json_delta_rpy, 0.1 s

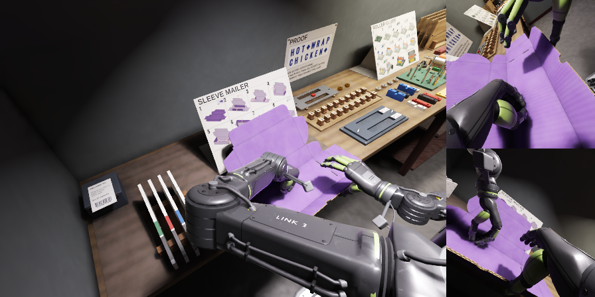R 361 -81 884, 69 5 -73, 72 5 69, 96, tips 15 -14 122, 21 99 125, 4 99 125, -13 100 122, -28 100 105. L 437 39 821, -1 6 -100, -28 96 6, 4, tips 16 -39 122, 21 -57 122, 4 -59 123, -12 -65 122, -28 -67 109. Base. Camera 116 441 1495, 64 -34 -69, -52 -85 -7

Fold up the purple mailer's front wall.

{"right": {"position": {"x": 13.7, "y": 1.4, "z": -0.8}, "rotation": {"roll": -0.2, "pitch": 3.1, "yaw": 0.0}, "grip": 0.83, "thumb": {"thumb_x": 0.1, "thumb_y": 1.9, "thumb_z": 0.5}}, "left": {"grip": 0.18, "thumb": {"thumb_x": -0.7, "thumb_y": 8.2, "thumb_z": 1.5}, "index": {"index_x": 0.0, "index_y": -6.0, "index_z": 2.3}, "middle": {"middle_x": -0.1, "middle_y": -3.9, "middle_z": 1.5}}}
